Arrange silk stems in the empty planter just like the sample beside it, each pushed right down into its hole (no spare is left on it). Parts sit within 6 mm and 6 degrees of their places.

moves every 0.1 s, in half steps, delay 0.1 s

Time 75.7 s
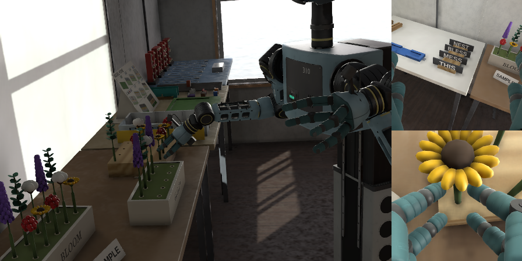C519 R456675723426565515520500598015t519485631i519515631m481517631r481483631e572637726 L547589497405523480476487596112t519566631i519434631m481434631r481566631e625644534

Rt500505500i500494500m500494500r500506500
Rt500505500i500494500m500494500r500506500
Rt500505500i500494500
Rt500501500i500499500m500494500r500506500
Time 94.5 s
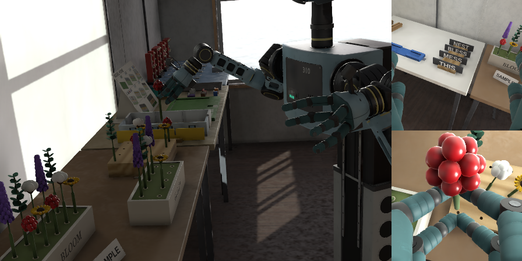C519 R463624724429569487482500598002t518490630i519509631m481505630r481495630e567622739 L547589497405523480476487596112t519566631i519434631m481434631r481566631e625644534

R554572469500454500500
R543588446500454500500
R530590423500456500500
R514580400499462498500e514512488
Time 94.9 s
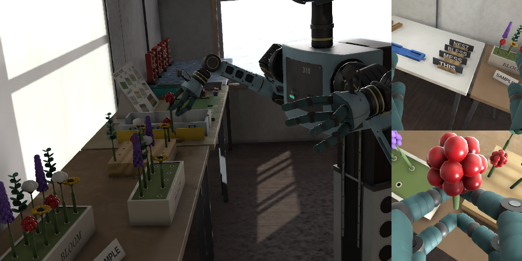C519 R472638715436569466452499588002t518490630i519509631m481505630r481495630e577629732 L547589497405523480476487596112t519566631i519434631m481434631r481566631e625643534

R501566386499466498500e496506498
R492550378499472498500e476502507
R485538373500474500500
R479528371500476500500
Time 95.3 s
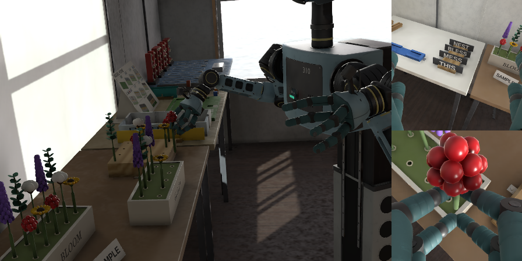C519 R471648694444570455437500578002t518490630i519509631m481505630r481495630e575630732 L547589497405523480476487596112t519566631i519434631m481434631r481566631e625644534

R475522369498478501500
R474520370497482499500
R474518374498484501500
R478514397500486500500
